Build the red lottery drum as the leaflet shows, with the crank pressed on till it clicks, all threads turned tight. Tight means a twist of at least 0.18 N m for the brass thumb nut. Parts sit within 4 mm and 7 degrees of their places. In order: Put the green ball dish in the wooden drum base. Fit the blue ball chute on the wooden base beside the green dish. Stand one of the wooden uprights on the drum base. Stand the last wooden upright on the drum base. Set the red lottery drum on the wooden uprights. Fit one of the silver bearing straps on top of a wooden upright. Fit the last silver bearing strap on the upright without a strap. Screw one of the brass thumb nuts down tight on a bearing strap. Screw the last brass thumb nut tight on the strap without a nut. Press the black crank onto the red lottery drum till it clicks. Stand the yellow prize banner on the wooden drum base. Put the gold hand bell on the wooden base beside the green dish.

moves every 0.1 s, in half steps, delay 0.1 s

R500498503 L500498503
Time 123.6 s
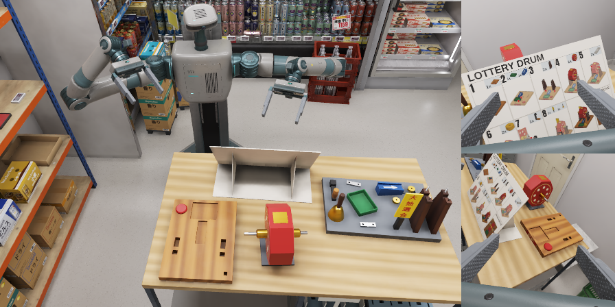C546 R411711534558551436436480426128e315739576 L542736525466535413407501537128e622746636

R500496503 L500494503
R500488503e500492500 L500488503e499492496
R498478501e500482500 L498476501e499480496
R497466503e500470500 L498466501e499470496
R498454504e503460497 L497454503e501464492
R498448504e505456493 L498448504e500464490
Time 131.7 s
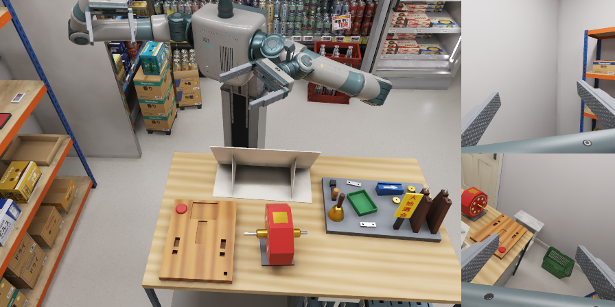C546 R391653534518551416407480468128e329681618 L497647455422485439441485580128e623695515

L509436521484512528500
L513442525483514527500
L514448530482516525500e493540498
L515456534482516522500e496538501
L515464537482518520500e497538503
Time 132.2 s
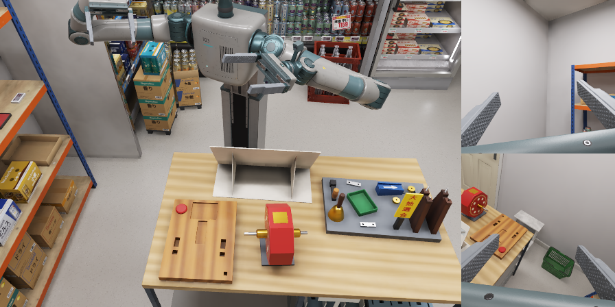C546 R391653535518551416407480468128e329681618 L499635459422465449452484586128e623699515

L516472541483518517500e501534507
L517482543485520513500e499536508
L516492544485520507500e502534512
L514502543487518503500e503536513
L515514540486518499500e507532518
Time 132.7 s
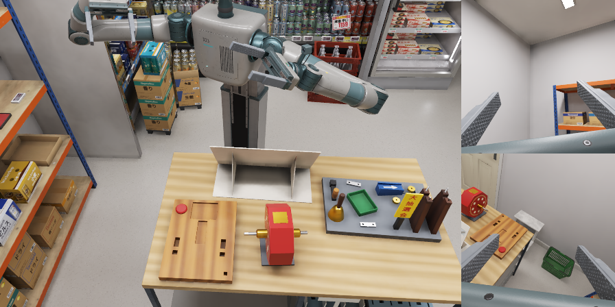C546 R391653535518551416407480468128e329681618 L502630468420450467467490594128e624707518

R500500503 L513526538488516495500e507530521
L512536534490516488500e508528522
L510548528493512482500
L509560521496510480500e512526527
L511570514498508476500e514524530
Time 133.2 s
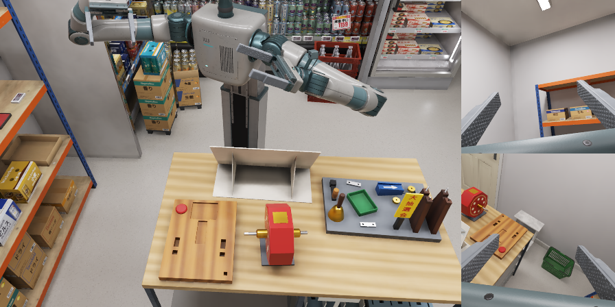C546 R391653534518551416407480468128e329681618 L505637474413454480478499597128e627713524

L514576507501504473500e513522531
L516584497503500469500e514516533
L519590492506498466500e514516533
L526596484510494465500e515510534
L531598477514490463500e518504534
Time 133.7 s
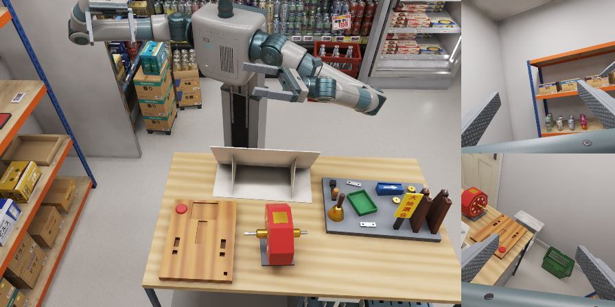C546 R391653534518551416407480468128e329681618 L508653474406471481480502598128e629717530

L537600470516486463500e519500536
L545600466518484462500e519498536
L552600462518480462500
L561598460519476464500
L569596458520474465500
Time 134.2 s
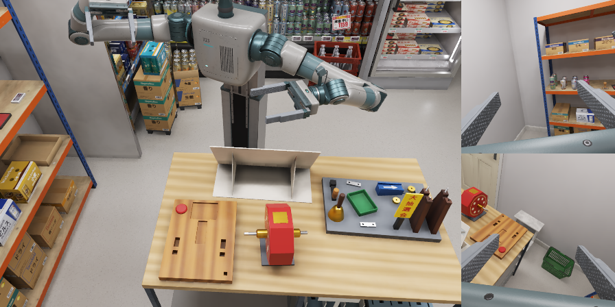C546 R391653534518551416407480468128e329681618 L516675467405500470470497595128e633719538

L577590458522472467500e518488534
L582584458520470468500e517486533
R500498503 L588578462520468468500e518480532
L590572465520466471500e517486533
L591564469518466472500e514484527
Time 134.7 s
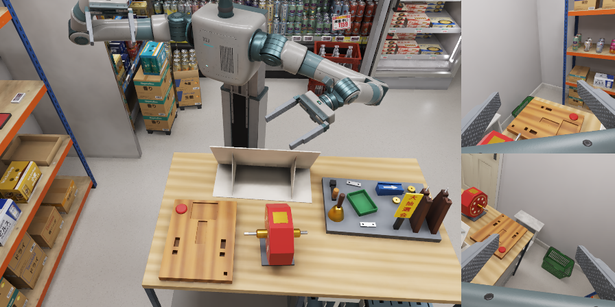C546 R391653534518551416407480468128e329681618 L533695458416528453450493586128e637718546

L592556471517466476500e512482524
L591548475515468477500e512484524
L589542479515468480500e511484522
L587534483513470481500e511486522
L582530487510472484500e509484521
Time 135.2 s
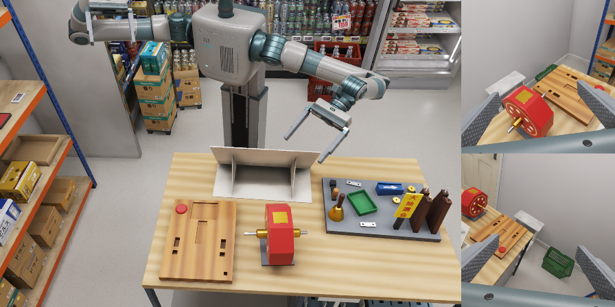C546 R392653534518551416407480468128e329681618 L552707451436548440429494570128e639715552

L574522489509474485500e508484516
L566518492507476486500e506484511
L559514493505478488500e505488509
L551510497505482491500e505490509
L543506498505484493500e504490507
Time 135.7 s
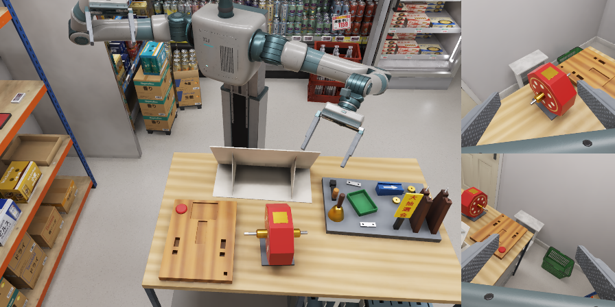C546 R391653534518551416407480468128e329681618 L568713448454558433417498555128e641712556

L531504500503488495500
L521502501502492496500
L511500501500496497500
hold
hold
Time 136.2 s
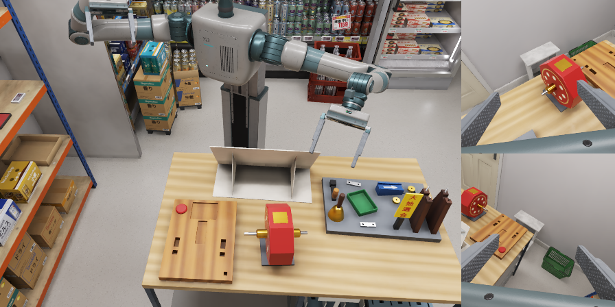C546 R392653534518551416407480468128e329681618 L575714447462561431412500548128e642711558

hold
hold
hold
L499496506
L498494507
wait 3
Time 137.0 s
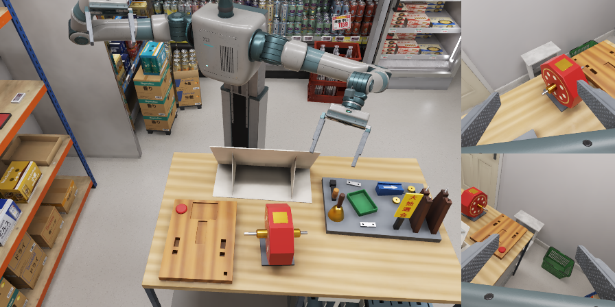C546 R391653534518551416407480468128e329681618 L575714448462561431412500548128e642711558

hold
B497507500
B492520500
L505500503 B486533499
B484538499
B486533500
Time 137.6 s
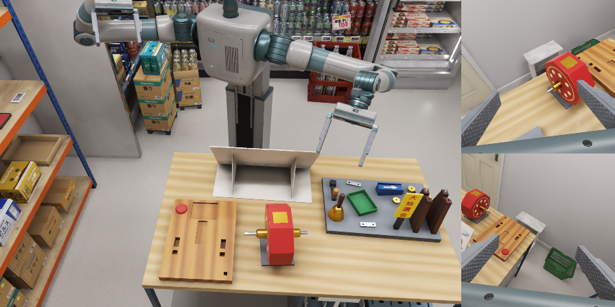C546 R403653534518551416407480468128e341681617 L587714447462562431412500548128e654712557

B492520500
hold
hold
hold
hold
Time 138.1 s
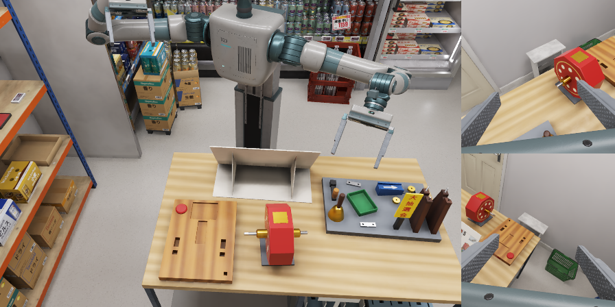C546 R406653533518551416407480469128e346682618 L590713446462562431412501548128e659711555

hold
hold
hold
hold
hold
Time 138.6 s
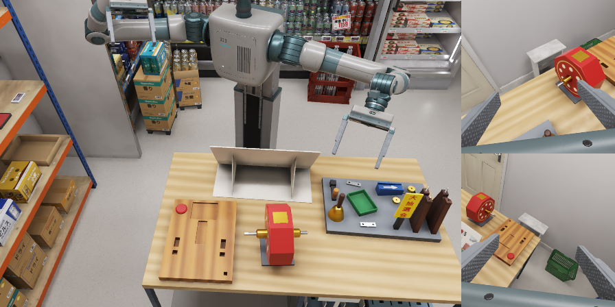C546 R410653533518551416407479468128e347681617 L593714446462561431412500548128e659711556

hold
hold
hold
hold
L498498501
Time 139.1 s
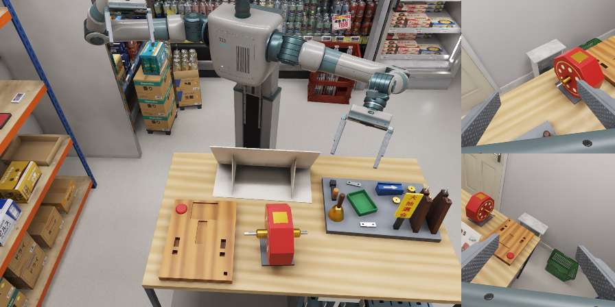C546 R409653533518551416407480468128e347681617 L593714446462562431412500548128e659711556

L494498502
L488500502
L486500501501502502500
L483502501e496504485
L479504499503504503500e493504479
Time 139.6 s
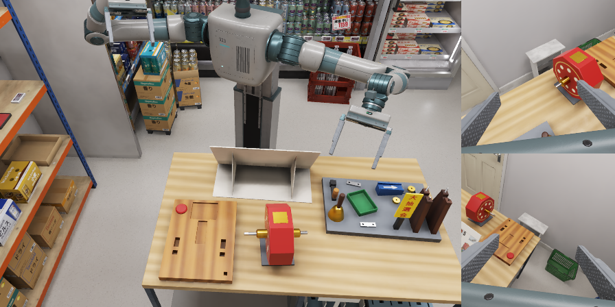C546 R409653533518551416407480468128e347681617 L591715446462562431413499548128e659711555

L473506499503504503500e492508478
L469506500504504502500e492504475
L464506501504504502500e491504474
L459506500504504502500e491504471
L456506500505504503500e489500465
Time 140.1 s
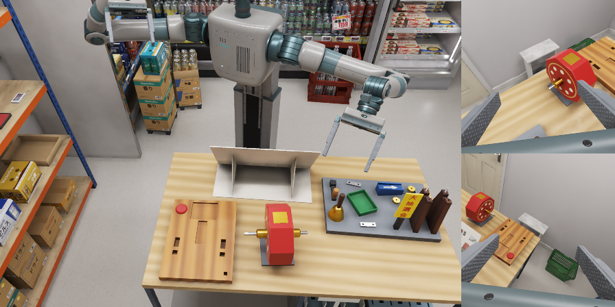C546 R409653533518551416407480468128e347681617 L584717445458563434414496551128e657713550

L453506500505504503500e489500465
L450506499505506503500e488498463
L449504501504506502500e487496462
L447504502506506501500e487494459
L446504503506506501500e486490457
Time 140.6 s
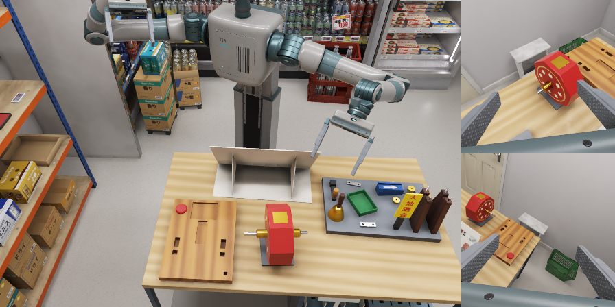C546 R409653533518551416407480468128e347681617 L573718444455565439416493554128e655712542

L446504503507506499500e483488454
L447502505507506499500e486484457
L448500506506504498500e486482457
L451500507506504498500e484480459
L454500507505502496500e485476460
